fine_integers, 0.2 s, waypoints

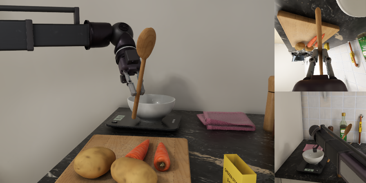R 750 -276 139, -14 -66 -74, 96 -27 5, 11. Camera 273 -984 297, 55 82 -18, 83 -56 0
74978,-27588,13905,20467,15256,-7454,1082

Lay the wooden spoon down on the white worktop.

75936,-30641,12091,22237,15149,-6209,36
